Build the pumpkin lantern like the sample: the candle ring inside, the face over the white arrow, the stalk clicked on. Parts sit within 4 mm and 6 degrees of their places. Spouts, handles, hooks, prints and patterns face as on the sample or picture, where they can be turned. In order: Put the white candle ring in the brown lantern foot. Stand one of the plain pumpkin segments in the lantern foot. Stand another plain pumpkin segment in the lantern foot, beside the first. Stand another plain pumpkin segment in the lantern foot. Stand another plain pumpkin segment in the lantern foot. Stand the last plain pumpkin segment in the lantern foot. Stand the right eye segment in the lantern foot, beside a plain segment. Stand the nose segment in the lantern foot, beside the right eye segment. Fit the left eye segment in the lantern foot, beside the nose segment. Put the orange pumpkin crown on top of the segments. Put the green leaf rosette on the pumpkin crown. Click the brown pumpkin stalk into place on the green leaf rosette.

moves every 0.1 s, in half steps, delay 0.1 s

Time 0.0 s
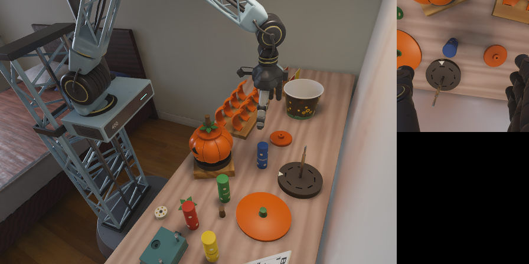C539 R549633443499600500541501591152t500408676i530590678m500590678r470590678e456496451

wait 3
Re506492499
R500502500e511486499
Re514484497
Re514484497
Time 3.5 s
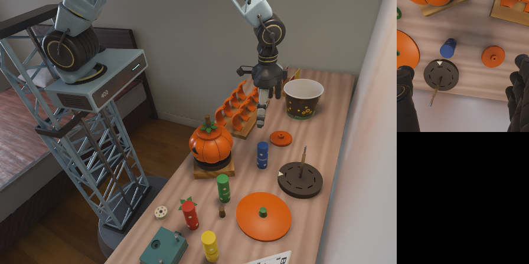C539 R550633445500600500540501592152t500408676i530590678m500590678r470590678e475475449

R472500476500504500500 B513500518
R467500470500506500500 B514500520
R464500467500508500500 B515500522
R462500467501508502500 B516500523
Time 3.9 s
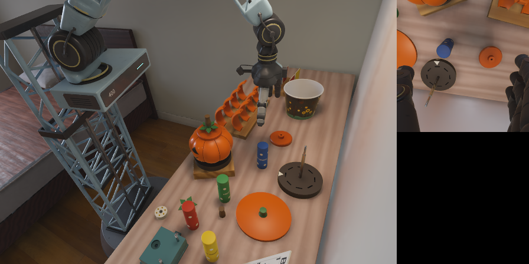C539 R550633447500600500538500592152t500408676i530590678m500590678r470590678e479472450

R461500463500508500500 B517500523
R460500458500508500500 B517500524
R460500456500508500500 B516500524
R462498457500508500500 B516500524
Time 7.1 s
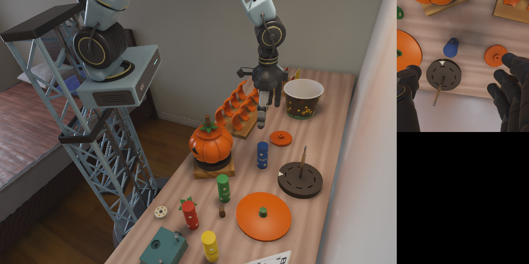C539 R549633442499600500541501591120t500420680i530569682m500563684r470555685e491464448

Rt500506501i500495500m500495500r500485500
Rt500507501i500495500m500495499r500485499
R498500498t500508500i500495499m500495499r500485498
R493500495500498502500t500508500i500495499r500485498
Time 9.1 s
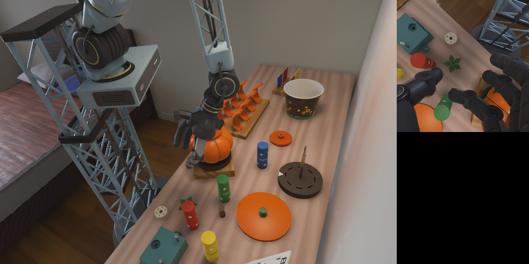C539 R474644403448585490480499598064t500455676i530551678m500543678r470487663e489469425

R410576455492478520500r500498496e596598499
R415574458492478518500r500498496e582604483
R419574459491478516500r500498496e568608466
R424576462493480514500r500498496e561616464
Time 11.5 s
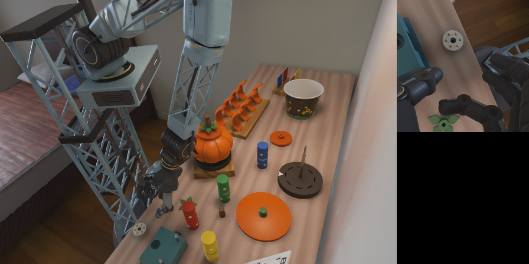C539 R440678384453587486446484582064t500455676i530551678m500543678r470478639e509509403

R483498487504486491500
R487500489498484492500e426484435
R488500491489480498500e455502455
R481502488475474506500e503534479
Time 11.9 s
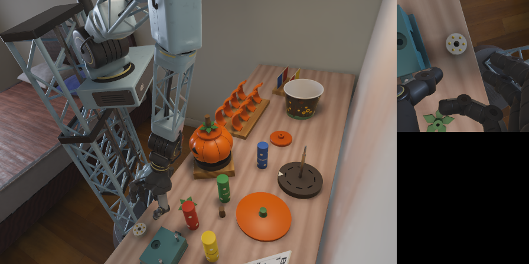C539 R436678381460590483436485575064t500455676i530551678m500543678r470478639e493504387

R481508488465472510500e552572503
R488520492461474511500e577602513
R488528494462478513500e568622503
R488528494468484513500e549614497
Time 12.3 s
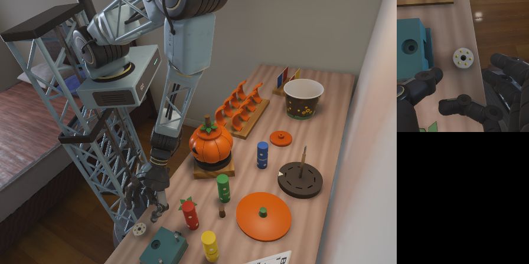C539 R433680379460582459424495565064t500455676i530551678m500543678r470478639e499516385

R491522498480490511500e536586504
R494516499489494507500
hold
R498502500498500500500
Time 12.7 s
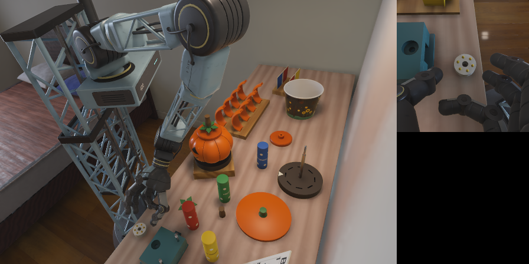C539 R432685377459571443419500559064t500455676i530551678m500543678r470478639e507534385

hold
hold
R500494498500502498500
R500488492501504494500
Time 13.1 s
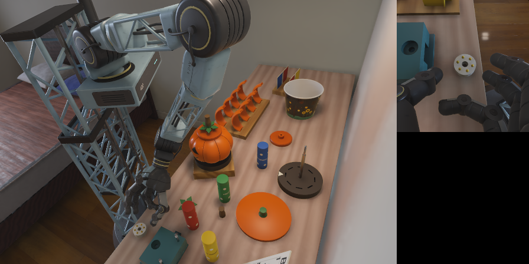C539 R431685378459571443419500559064t500455676i530551678m500543678r470478639e507535386

R503476479501512485500e466444485
R505462466503522477500e437406477
R505450460504526470500
R504446456503528469500
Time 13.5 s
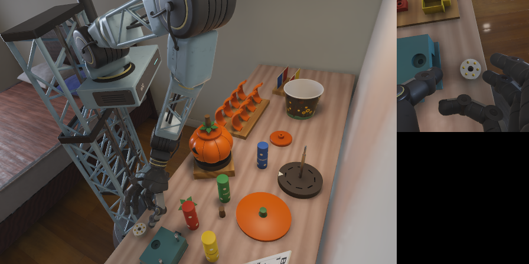C539 R432679373462576448427509568064t500455676i530551678m500543678r470478639e500523382

R506448456506530470500
R509448457506530470500
R506444456506532470500e412392518
R505440452507536470500e434396542
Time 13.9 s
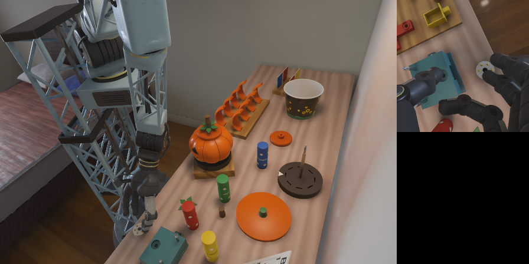C539 R434668364470586458447521582064t500455676i530551678m500543678r470478639e477498378

R509438449511540469500e440402551
R508434445511544469500
R505430439514546470500
R507430439516548470500
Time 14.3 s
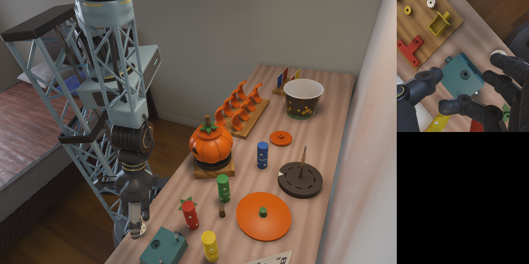C539 R435654353479594472480524595064t500455676i530551678m500543678r470478639e463477387

R512434444517546474500
R511440448516542478500
R511442448516544480500
R505442450518552480500
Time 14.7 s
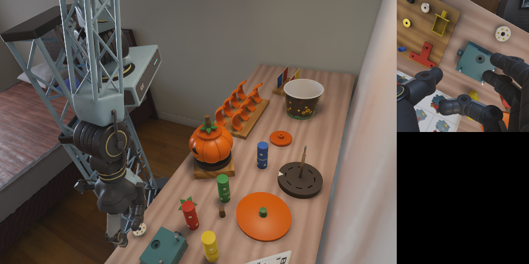C539 R438641341491599488516513598064t500455676i530551678m500543678r470478639e463469398

R501458461516558478500
R497490486510562479500
R490518509504566481500e469504472
R487534523500568482500e456502469
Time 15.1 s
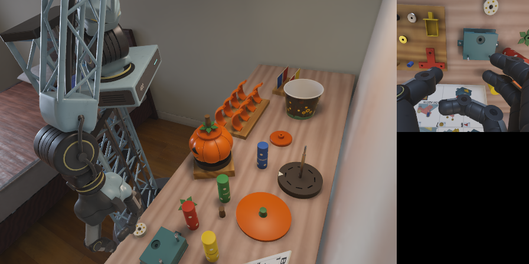C539 R438634336504600498557499582064t500455676i530551678m500543678r470478639e466471398

R486540528500570482500e451502464
R487544532502570481500
R486542530503570479500
R484542530505570478500
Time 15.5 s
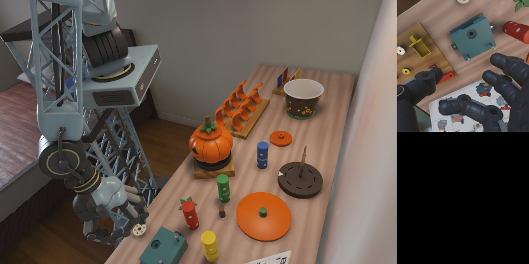C539 R435643341516598493590489543064t500455676i530551678m500543678r470478639e457472390

R484540530507568476500
R486542530511568475500
R486542528513568475500
R484542528515566474500
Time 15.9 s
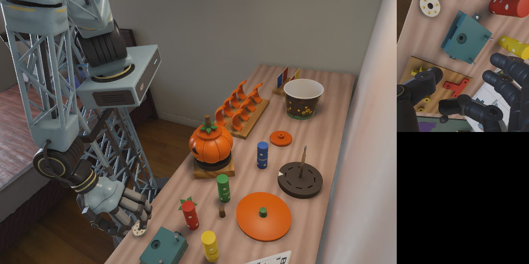C539 R432652347528595488595471492064t500455676i530551678m500543678r470478639e448477381

R486542530517564474500
R486542530518564471500
R486542530520564471500
R484542530522562470500
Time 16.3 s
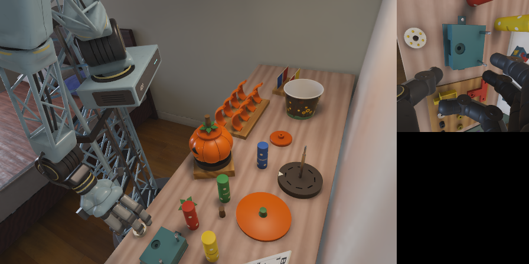C539 R430661354539590483573458445064t500455676i530551678m500543678r470478639e438486369

R484542528524562470500
R486542528526560470500
R486542530527558467500
R486542530529558467500
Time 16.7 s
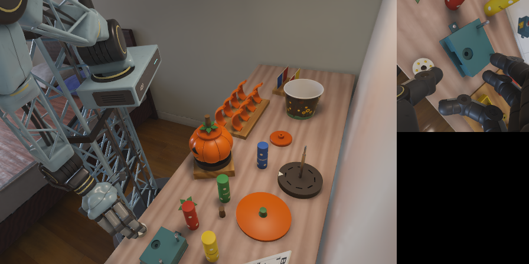C539 R427670360549584478530460414064t500455676i530551678m500543678r470478639e422499358

R484542528531556466500
R486542528533554466500
R486540528533552466500
R487536525532546468500e396570493
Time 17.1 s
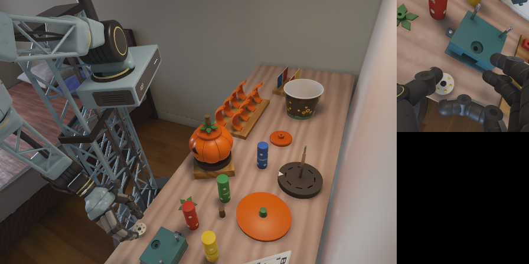C539 R424680366559576474483480403064t500455676i530551678m500543678r470478639e401515351

R490530521525534474500e420560498
R492518512515520484500e468538495
R499508506507508494500e505518493
Re509504496
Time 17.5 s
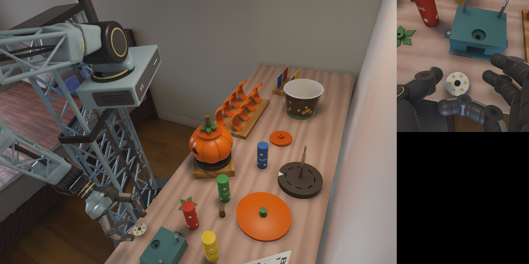C539 R422685369565571472460500408064t500455676i530551678m500543678r470478639e386527350

R498500500500502500500
R498500500
hold
R501506504
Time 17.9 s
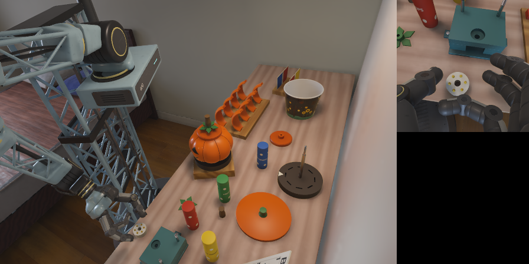C539 R422685369565571471459500409064t500455676i530551678m500543678r470478639e386527349

R497516507
R494526510
R495528507
R497528505
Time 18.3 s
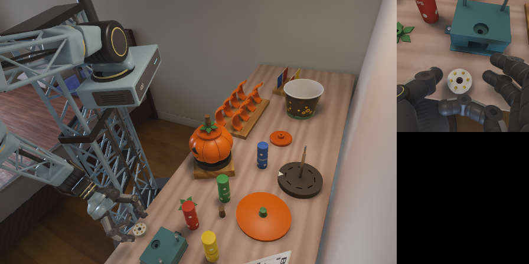C539 R422689371565571471459500409064t500455676i530551678m500543678r470478639e385531348

R499526504
R500524502
R500520500
R500516498
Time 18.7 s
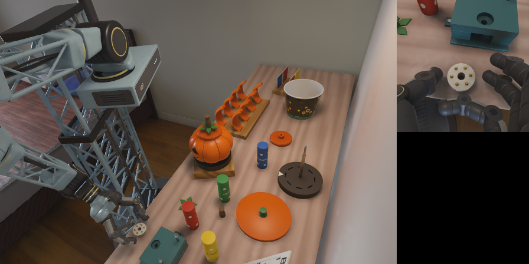C539 R422694371565571471459500409064t500455676i530551678m500543678r470478639e384538347

R500512500
hold
R500502500
hold
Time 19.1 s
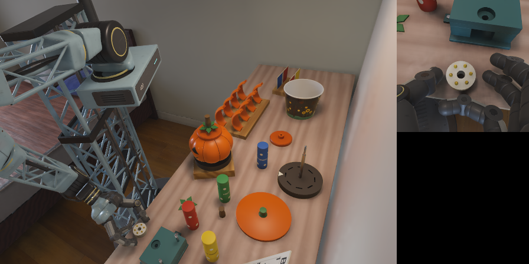C539 R422696371565571471459500409064t500455676i530551678m500543678r470478639e384541347

Rt500500501
hold
Rm500492501
Rt500515500
Rt500516499m500491501
Rm500491500
Rt500509499m500490500
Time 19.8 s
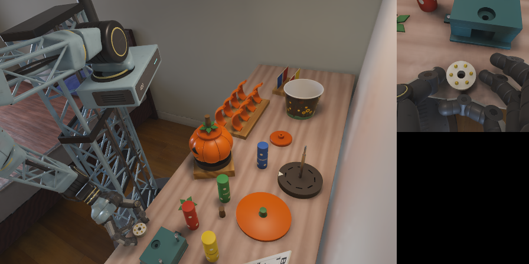C539 R422696372565571472459501409049t500463676i530551678m500535679r470478639e384540347

Rm500490499
Rm500490499
hold
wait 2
R502496502
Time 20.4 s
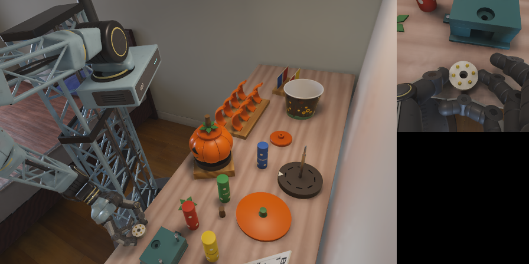C539 R421696371565571471459500409042t500467676i530551678m500533680r470478639e384540347

R502488502
R500476500
R500468500
R500470500m500492498
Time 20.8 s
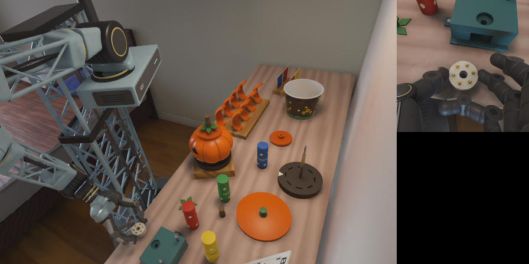C539 R421693371564571471459500409042t500467676i530551678m500532680r470478639e384538347

R500480500
R500490500
R500496500
hold
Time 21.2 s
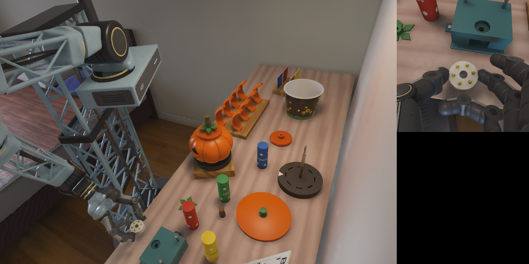C539 R422689371564571471459500409042t500467676i530551678m500532680r470478639e385533348

hold
R509492502502496500500
R524478507506492499500
R558450513512484497500
R590422519518476496500
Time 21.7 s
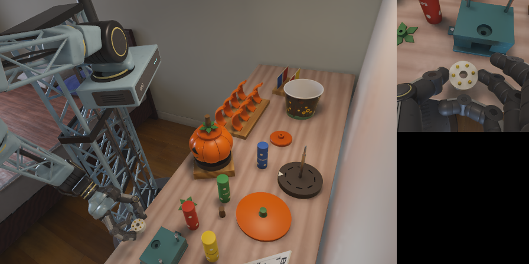C539 R424687372566571474462502408042t500467676i530551678m500532680r470478639e387530348

R614404523521470493500
R623398528521468491500
R625394529520468489500
R627392529520468489500
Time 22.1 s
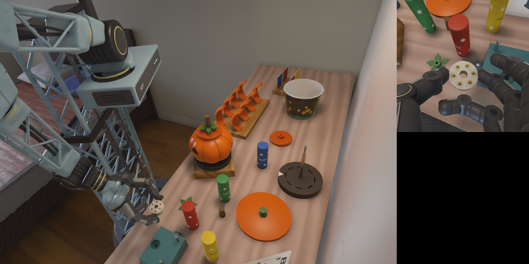C539 R446669377571570497480516403042t500467676i530551678m500532680r470478639e407507354

R630392530516470488500
R630396530513470487500
R630418530511472487500
R630444530508474488500e565472534
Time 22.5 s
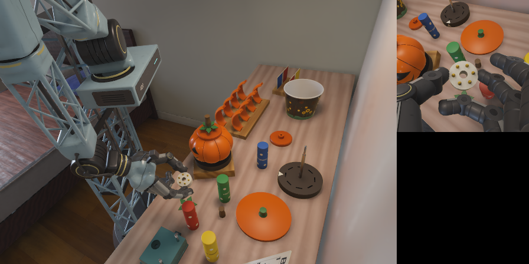C539 R473646383574564520503528404042t500467676i530551678m500532680r470478639e426486367

R632472530504478489500e561498517
R629490528500480490500e565512506
R630498530496482491500e569518505
R630500530492482492500e570516511
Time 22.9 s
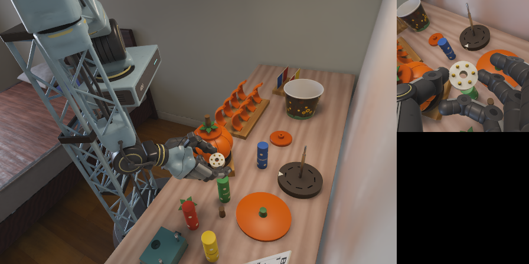C539 R501638390574558535521530407042t500467676i530551678m500532680r470478639e441483373

R630500530488484492500e572512519
R630500530485486495500e571506525
R630500530483486498500
R630500530481488498500
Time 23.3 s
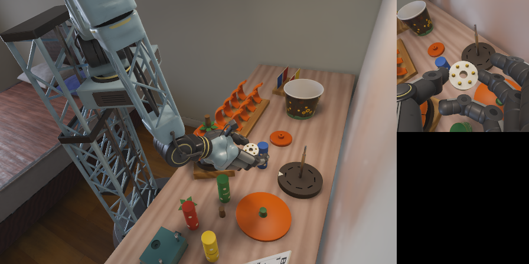C539 R529638396571557541534522409042t500467676i530551678m500532680r470478639e457485377

R632498532478488501500
R630500532476488501500
R622510530476488501500
R608524525478490503500e567520532
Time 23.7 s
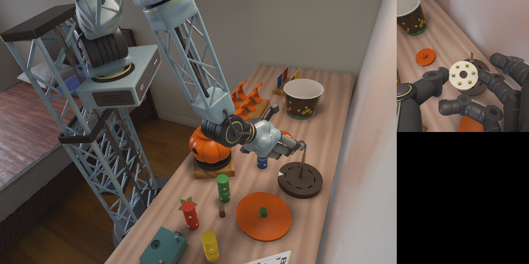C539 R557638403567564539544509411042t500467676i530551678m500532680r470478639e473485386

R575526516484494502500e547522518
R541522507490498502500
R513514501
R506508499
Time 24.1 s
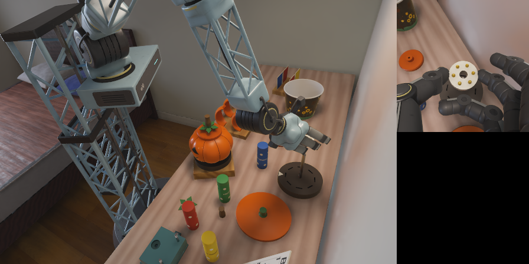C539 R573643407563569535549500413042t500467676i530551678m500532680r470478639e484489391

R502506500498500498500
hold
hold
hold
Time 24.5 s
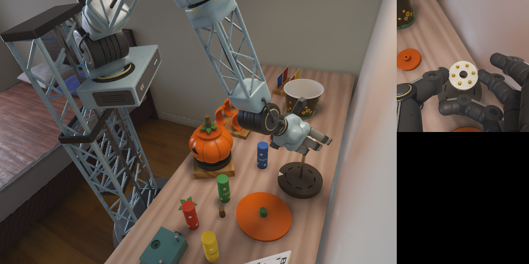C539 R574645407563569534549498413042t500467676i530551678m500532680r470478639e485490391

R498510498
R495520497
R497524497
R500522498
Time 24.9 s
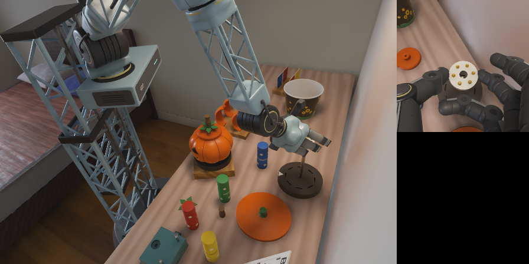C539 R574647407563569534549498413042t500467676i530551678m500532680r470478639e485491390

R500528502
R498534502
R500534500
R500530500
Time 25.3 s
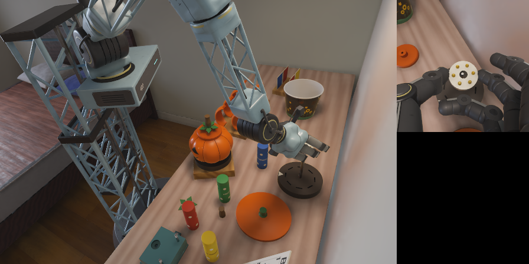C539 R574653407563569534549498413042t500467676i530551678m500532680r470478639e488496388

R500520500
R500510500
R500504500
R500500500
